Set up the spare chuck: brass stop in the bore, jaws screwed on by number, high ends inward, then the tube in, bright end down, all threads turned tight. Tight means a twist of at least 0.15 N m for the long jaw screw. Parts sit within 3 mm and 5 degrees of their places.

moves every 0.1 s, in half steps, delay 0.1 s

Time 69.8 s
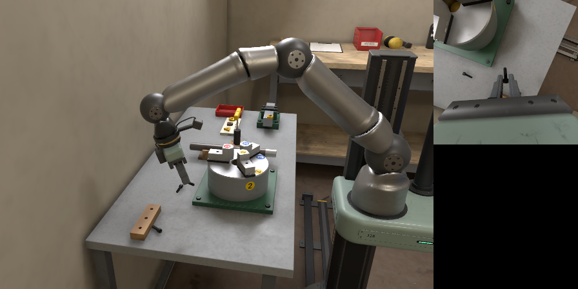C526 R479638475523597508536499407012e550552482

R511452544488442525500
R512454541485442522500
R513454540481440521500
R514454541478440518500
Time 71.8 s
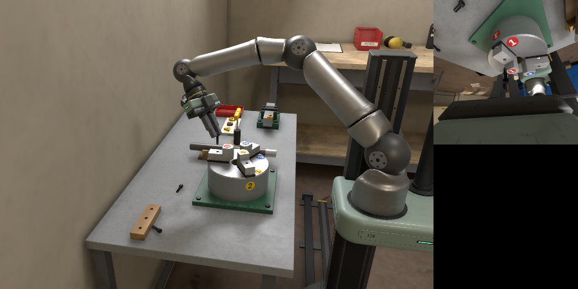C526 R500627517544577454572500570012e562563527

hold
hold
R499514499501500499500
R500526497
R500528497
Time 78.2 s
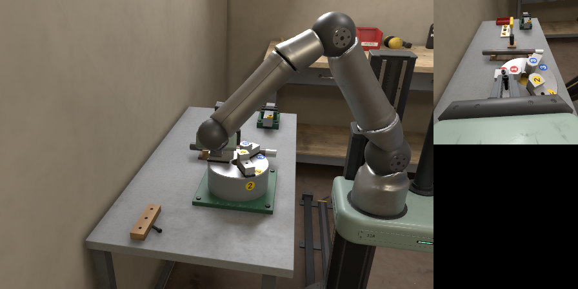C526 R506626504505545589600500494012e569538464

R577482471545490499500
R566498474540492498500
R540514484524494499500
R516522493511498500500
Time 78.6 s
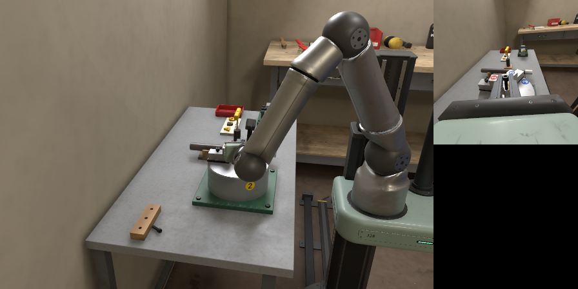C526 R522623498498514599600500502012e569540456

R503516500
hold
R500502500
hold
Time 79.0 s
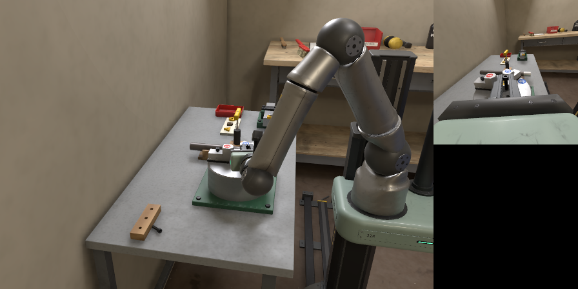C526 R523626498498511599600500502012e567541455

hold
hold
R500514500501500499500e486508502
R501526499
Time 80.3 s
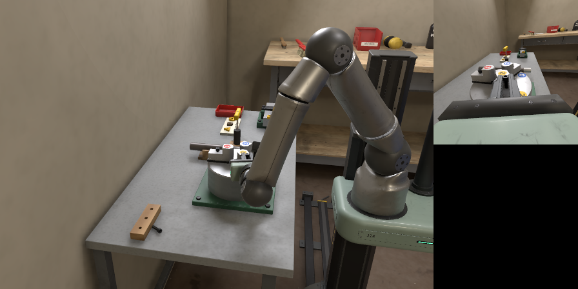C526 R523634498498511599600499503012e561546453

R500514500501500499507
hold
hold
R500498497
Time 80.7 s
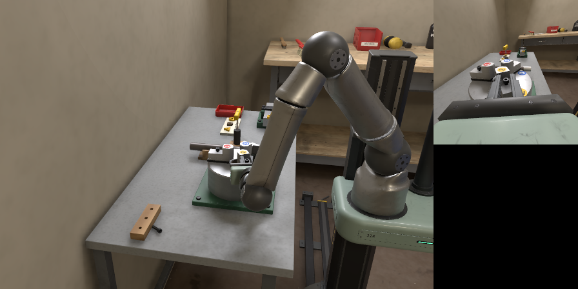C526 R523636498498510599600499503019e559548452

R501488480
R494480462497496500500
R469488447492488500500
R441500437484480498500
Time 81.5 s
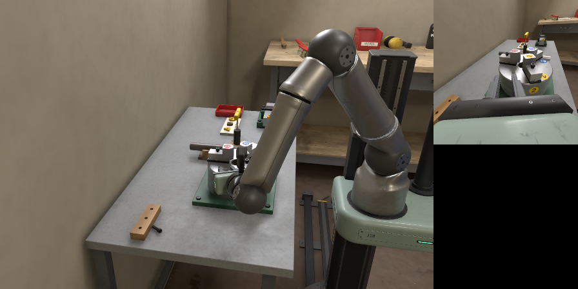C526 R499638476472530591596499529025e561547450

R417532452478472494500
R416534455479470492500
R418536457480470491500
R416538455480470491500
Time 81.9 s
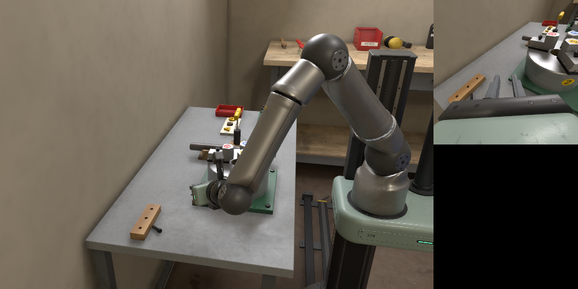C526 R483645467458544580588499547025e557550451

R416542455481470488500e470522515
R418546457482472487500e464528517
R426550462485474490500e463532513
R440552469486478491500
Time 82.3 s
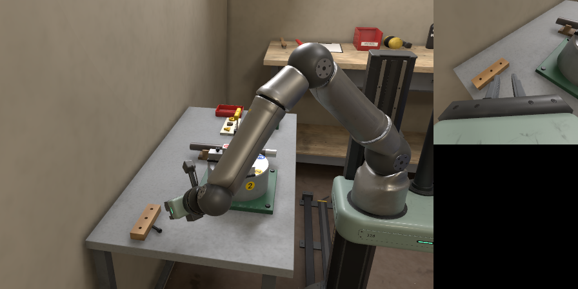C526 R464656457447558562576499565025e550556453

R464546482490484493500
R486536494
R497520497
R499508499499498501500
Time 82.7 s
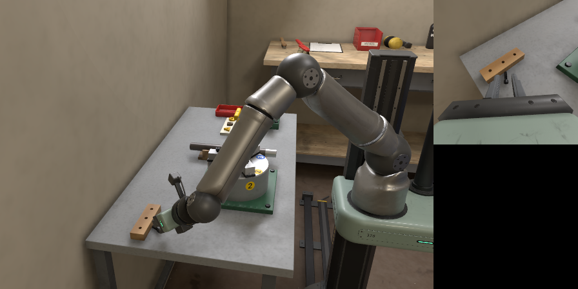C526 R461662455446561557572499569025e546560453

hold
hold
hold
R496518507
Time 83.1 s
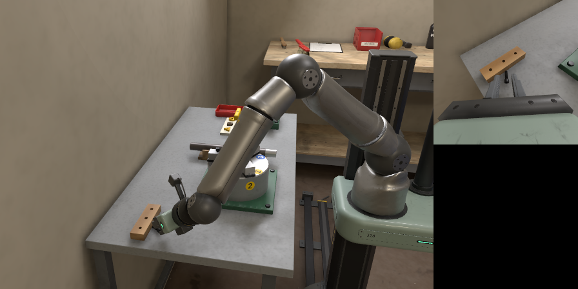C526 R461662455445561557572500570025e546560454

R491536511
R491538511
R493526507
R496516504
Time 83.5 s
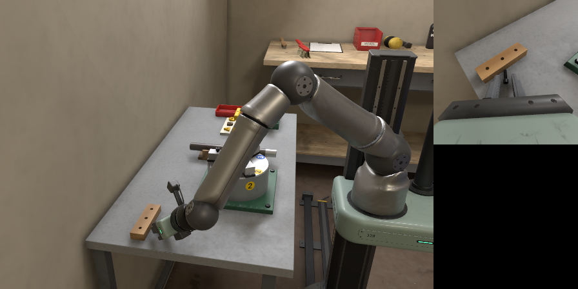C526 R459669457445561557572500569025e542565453

hold
hold
R500500500500500500475
hold
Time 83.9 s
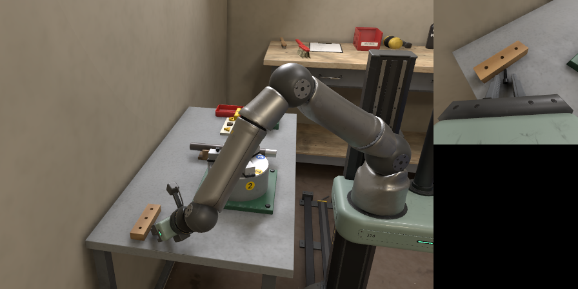C526 R459670457445561557572500570016e542565453

hold
hold
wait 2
R506476503496506496500
R514450512492514491500
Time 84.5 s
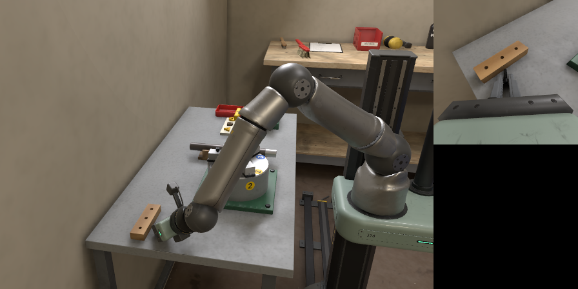C526 R459668458447563557573500568012e543564454

R530434529483522485500e530450549
R547432544478528482500e538442566
R559434554472534482500
R565442557468536481500
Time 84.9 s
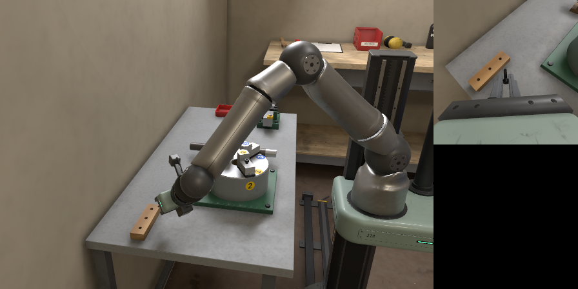C526 R469654466466577554585501552012e551552466

R566446561467538482500
R567448563465540483500
R569452561462540486500
R569454561462540489500
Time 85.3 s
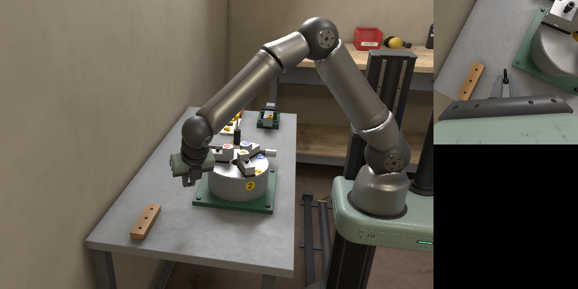C526 R483642479490592538597501525012e564541480

R569456561462540492500
R568456560459542495500
R567458563458542499500
R566460564460540502500
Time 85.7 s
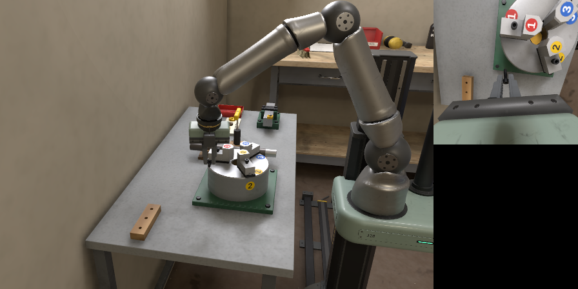C526 R498633493500600509600501494012e579534489

R563462564460540504500
R562464563462540509500
R562466566463538510500
R563468567464538512500
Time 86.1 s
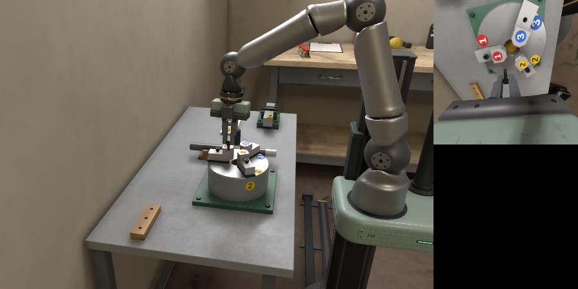C526 R514624509490597478592500461012e595529491

R562474568467536515500
R560482570471534516500
R555500564476532515500
R545518554478526515500
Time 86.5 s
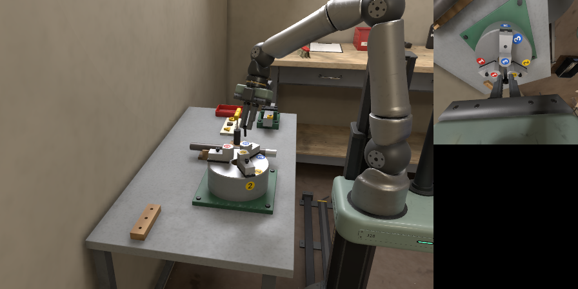C526 R526621522473589464580500440012e603527491

R526528530487516510500
R508530512494508503500
R501520501499504501500
R500508500
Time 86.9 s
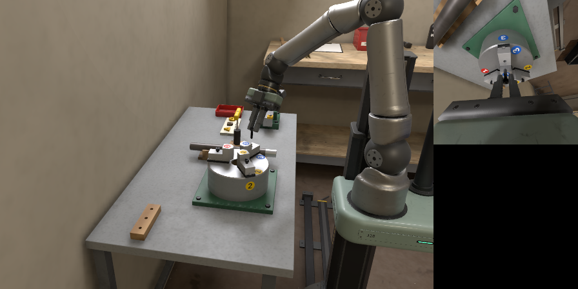C526 R529626526465585461575500434012e603528494

Re505500506
hold
hold
hold
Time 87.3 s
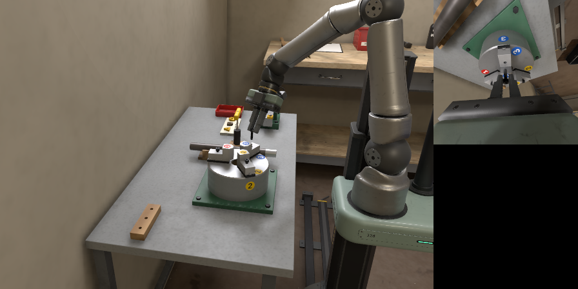C526 R529627526465585461575500434012e604528495

hold
hold
R500514500
R500528500499500499500
R499528499
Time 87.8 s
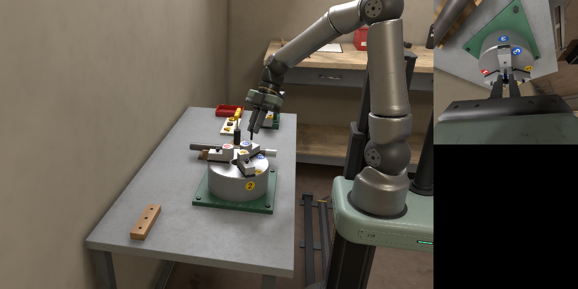C526 R529629526465585461575500434012e603528497

R500522497
R501518499
R500514500
R500508500
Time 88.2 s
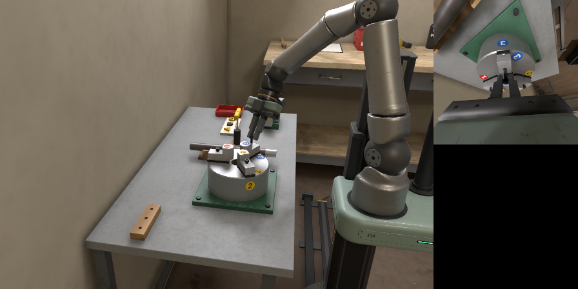C526 R529634526466585460575499434012e601529499

hold
hold
hold
R500510500
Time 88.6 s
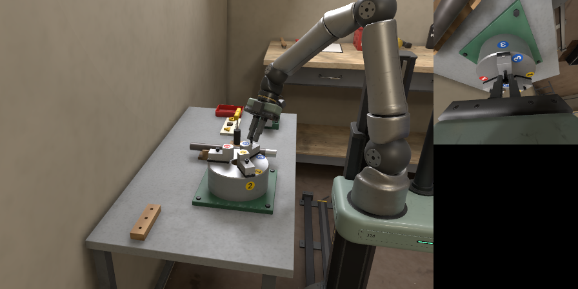C526 R529634526466585461575499434012e601529499

R500518500500500500510
R500512500500500500507
hold
hold
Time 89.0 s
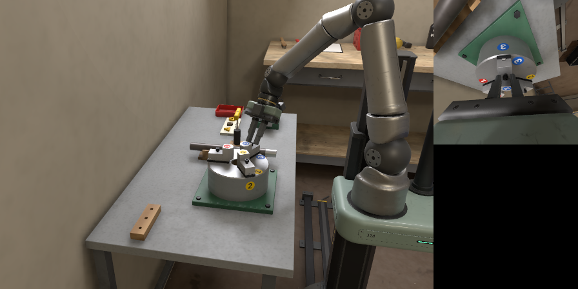C526 R529637526466585460575499434019e600530500

R501498501
R505480509
R509462519501498499500
R504456545507490493500
R498460574513484490500
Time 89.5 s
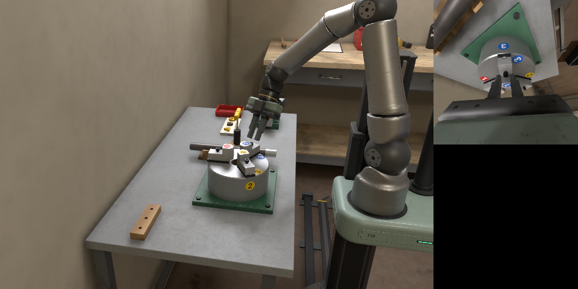C526 R531631529467586461576499435019e601529499

R492470590516480488500
R489480599520478486513
R484490603523476487500e455526543
R484492603523476487500e452530540
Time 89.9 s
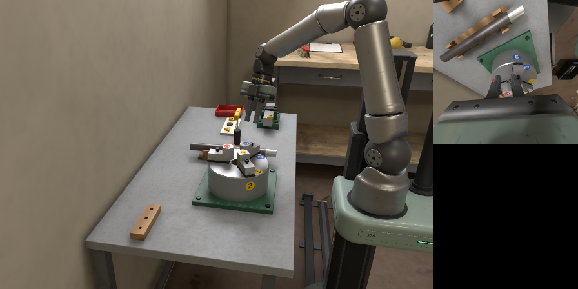C526 R528625553484594471587500450032e594534508

R481496600523476489500e455532543
R481500603524476491500
R480504604524476491500
R480510601523476492500
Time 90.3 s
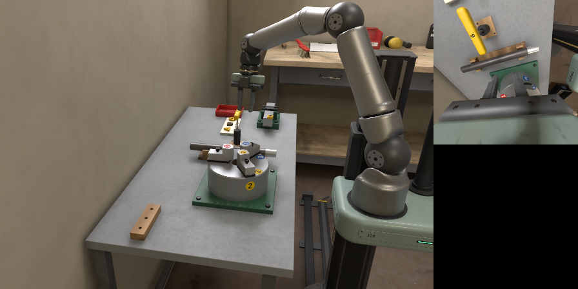C526 R525624572495599484594499465032e584542518

R482520594523480495500
R482528577519484496500
R489532546513488499500
R495532518
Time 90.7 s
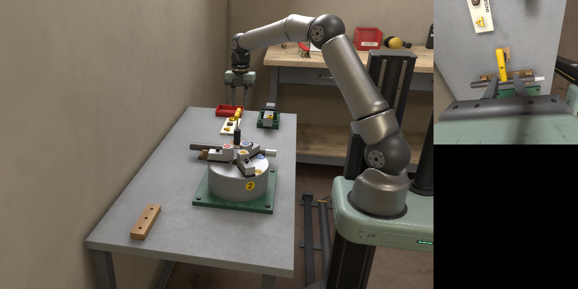C526 R521629591500600498598499479032e578550526

R500518503
hold
hold
hold
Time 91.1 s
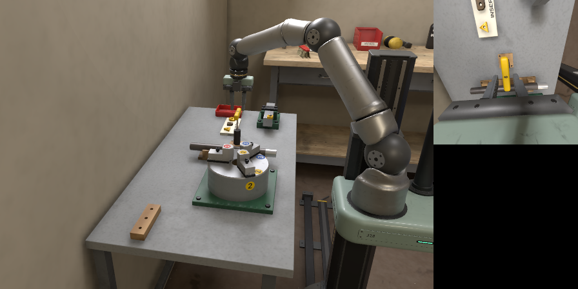C526 R521632592500600500598500480032e578550526

hold
R500524500
R500548500
R500560500
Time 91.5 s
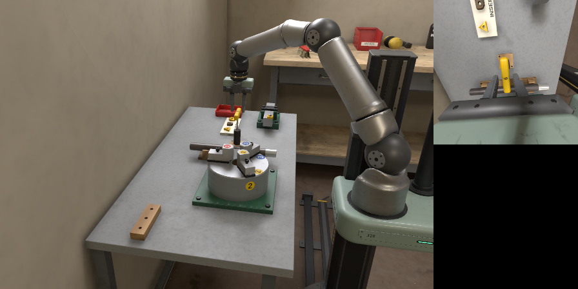C526 R521637592500600499598500480032e577551527

R500560500
R500554500
R500542500
R501532501
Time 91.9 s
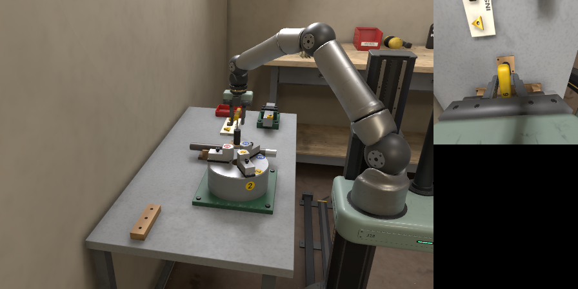C526 R521649592500600500598500480032e575554529

R501526501
R500514500
hold
hold
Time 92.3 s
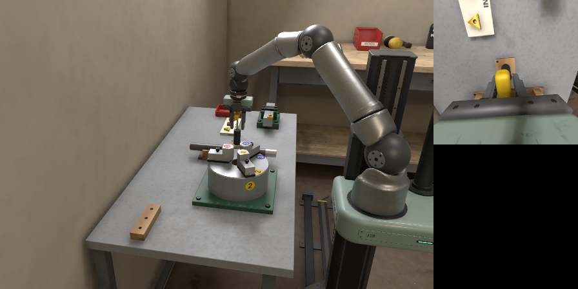C526 R521653592500600500598500480032e574555530

R500498500501500499468
hold
R500500500500500500500
hold
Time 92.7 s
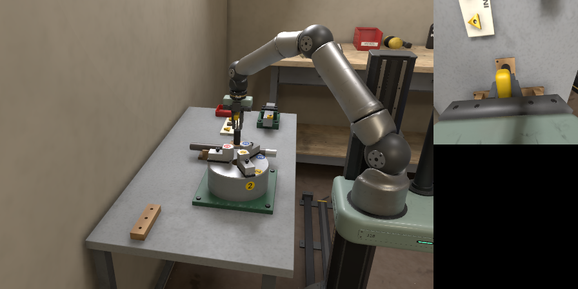C526 R521652592500600500598500480017e574555530

hold
hold
R500478500
R500454500
R500442500
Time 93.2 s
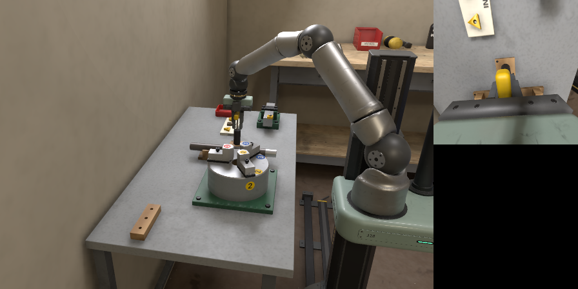C526 R521649593500600500598500480017e575554529

R500440500
R499436496
R498436486
R488442459
